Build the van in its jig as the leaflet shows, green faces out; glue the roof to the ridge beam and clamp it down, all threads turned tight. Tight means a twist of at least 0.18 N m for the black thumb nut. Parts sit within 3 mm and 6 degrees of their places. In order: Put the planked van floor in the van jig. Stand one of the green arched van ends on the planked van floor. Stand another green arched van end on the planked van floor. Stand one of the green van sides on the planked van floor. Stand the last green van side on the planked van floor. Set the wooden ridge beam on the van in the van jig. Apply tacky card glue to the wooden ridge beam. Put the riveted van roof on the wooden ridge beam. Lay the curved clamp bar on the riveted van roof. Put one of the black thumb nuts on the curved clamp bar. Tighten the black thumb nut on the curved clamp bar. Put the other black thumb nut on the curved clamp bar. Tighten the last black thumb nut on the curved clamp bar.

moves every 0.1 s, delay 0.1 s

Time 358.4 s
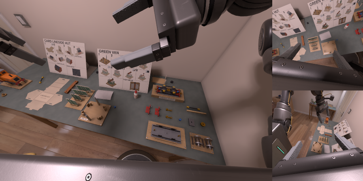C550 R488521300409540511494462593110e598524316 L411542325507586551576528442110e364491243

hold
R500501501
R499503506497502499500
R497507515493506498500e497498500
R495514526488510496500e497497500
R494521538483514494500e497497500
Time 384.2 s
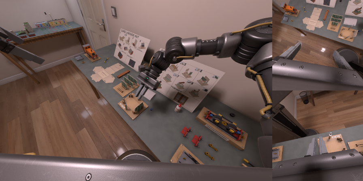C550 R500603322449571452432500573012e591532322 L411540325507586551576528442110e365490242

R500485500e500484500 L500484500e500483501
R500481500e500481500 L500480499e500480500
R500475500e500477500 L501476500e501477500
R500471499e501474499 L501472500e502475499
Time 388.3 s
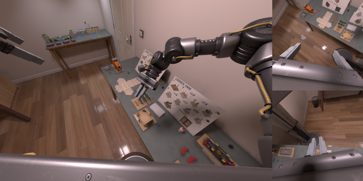C550 R500604322449571451431500572012e590532322 L411541325507586551576528442110e365490242

B500500576
B500500578
R499499499 B500500580
B500500582
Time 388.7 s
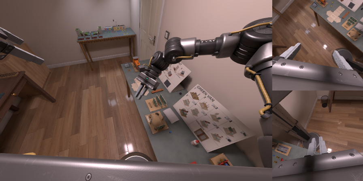C550 R500604322449571451431500572012e590532322 L410541325507586551576528442110e365490242

B500500583
L500499499 B500500582
B500500581
B500500579
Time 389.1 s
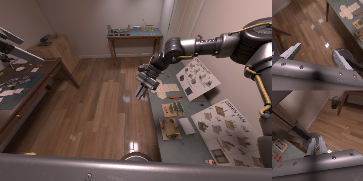C550 R500604322449571451431500572012e590532322 L410541325507586551576528442110e365490242

B500500576
R501500500 B500500572
B500500567
B500500562
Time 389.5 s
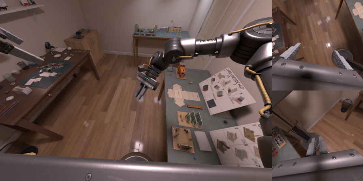C550 R500604322450571451431500572012e590532322 L410541324507586551576528442110e365490242

L502500500 B500500556
B500500550
B500500543
B500500535
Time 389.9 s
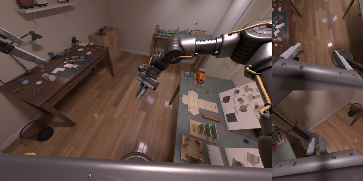C550 R500604322450571451431500572012e590532322 L411541325507586551576528442110e365490242

B500500527
R502500500 L502499500 B500500520
L502499501 B500500511
R502500500 B502500503
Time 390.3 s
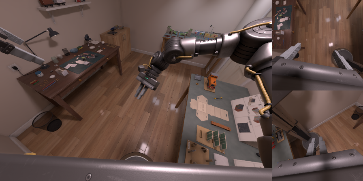C550 R500604322450571451431500572012e590532322 L411541325507586551576528442110e365490242

L502500501 B512500500
B528500500
B542500500
B551500500
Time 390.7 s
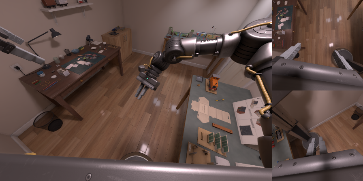C549 R500603323449572452431500572012e590532325 L411540325507585552576529442110e365490245

B554500500
B553500500
B545500500
B533500500
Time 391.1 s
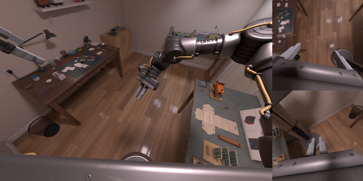C550 R500604322449571451431501572012e590532320 L411541325507586550576528442110e365490240

B517500500
B504500498
B499500493
B499500486
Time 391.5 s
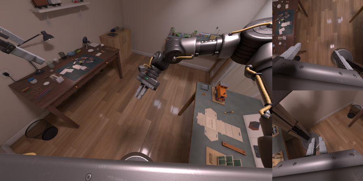C550 R500604322449571451431501572012e590532321 L411541325507586551576528442110e365490241

B500500478
R502501504 B500500471
B501500465
R502500501500501500500 L502500502 B501500459
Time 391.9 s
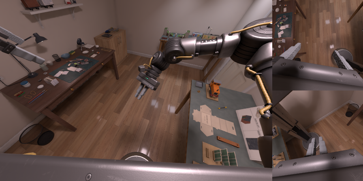C550 R500604322450571451431500572012e590532322 L411541325507586551576528442110e365490243

B500500453
R501499497 B499500446
B500500442
B500500437
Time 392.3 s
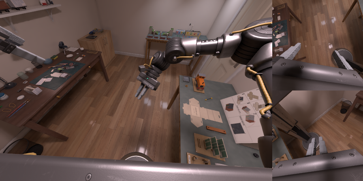C550 R501604322449571452432500573012e591532322 L411541325507586551576528442110e365490242

L501500502 B500500432
B500500427
B500500425
L502499499 B500500422
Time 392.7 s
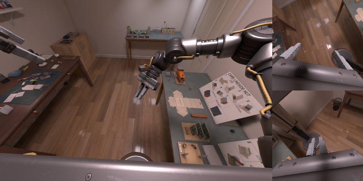C550 R501604322449571452432500573012e591532321 L411541325507586551576528442110e366490242

B500500420
R501499499 B500500419
B500500417
B500500415
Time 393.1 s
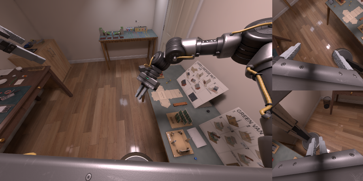C550 R501604322449571452432500573012e591532322 L411540325507586551576528442110e365490243

B500500416
B500500417
B500500417
B500500420
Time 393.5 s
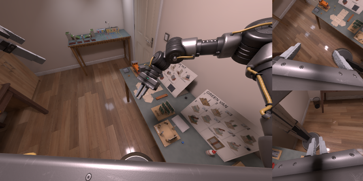C550 R501604322449571452432500573012e591532321 L411541325507586551576528442110e365490242

R500500499 B500500422
B500500426
B500500429
L500500499 B500500433
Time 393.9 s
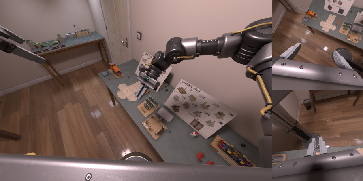C550 R501604322449571452432500573012e591532321 L411540325507586551576528442110e365490242

B500500439
B500500443
B500500448
L499500499 B500500455
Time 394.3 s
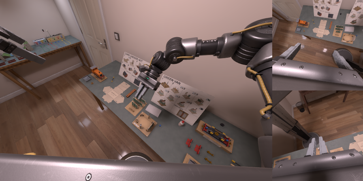C550 R501604322449571452432500573012e591532321 L411541325507586551576528442110e365490242

R499500500 B500500461
L499500499 B500500468
B500500474
R499500499 L499500499 B500500480
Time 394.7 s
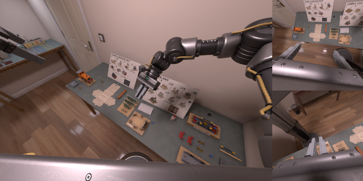C550 R501604322449571452432500573012e591532322 L411541325507586551576528442110e365490242

B500500487
R498499499 L499500499
hold
R499500500 L498500499
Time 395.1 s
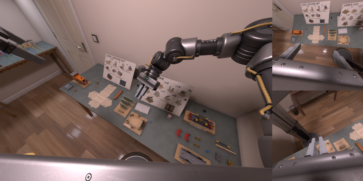C550 R500604322449571452432500573012e590532322 L411541325507586551576528442110e365490242

hold
hold
hold
R493514508500507500512
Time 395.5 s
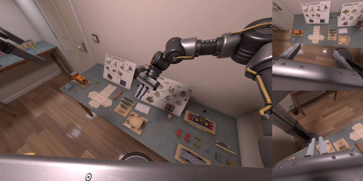C550 R501604322449571452432500573012e591532322 L411541325507586551576528442110e365490242

R485529516500515500500
R477544524500522500500
R473553530500526500500
R470558533501529501500
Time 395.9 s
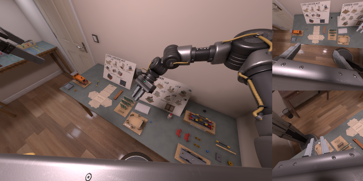C550 R495614328442571461445501584024e590541324 L411541325507586551576528442110e365490242

R471559534501530501500
R472559534501531500500
R472559533501530500500
R472559534501530500500
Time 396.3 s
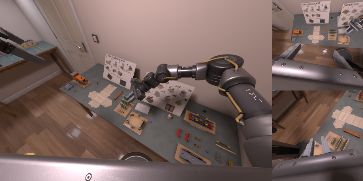C550 R482641343430571491488500599024e582568325 L411541325507586551576528442110e365490242

R473558534501530500500
R474558534501530500500
R475556532501530500500
R480546526501525500500
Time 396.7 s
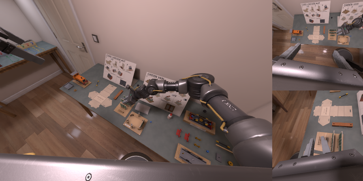C550 R472662355432571516524500597024e572584323 L411541325507586551576528442110e365490242

R486535520501519500500
R492521513501512500500
R496510506501506500500
R499503502
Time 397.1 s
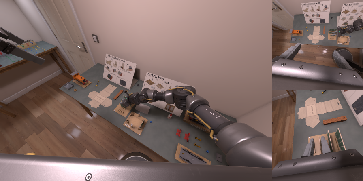C550 R465677364439571535550500587024e559598318 L411541325507586551576528442110e365490242

R501501501501501500500
hold
R500500500
hold
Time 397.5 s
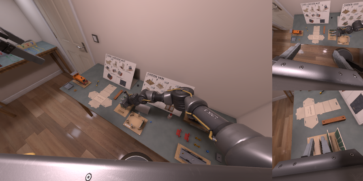C550 R465678364439571536551499586024e559599317 L411541325507586551576528442110e365490242

hold
R500511500
R500521501
R500526500
R500521500
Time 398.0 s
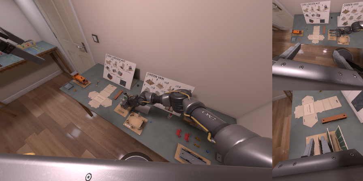C550 R465683364439571536551499586024e557601316 L411541325507586551576528442110e365490242

R500515500
R500508500500500500476
R500504499
hold
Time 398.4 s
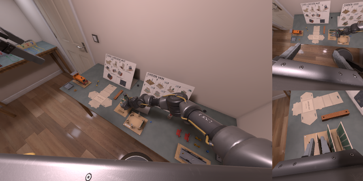C550 R465689364439571536551500586007e553605313 L411541325507586551576528442110e365490242

hold
hold
hold
R501491501
R501482500500502500500
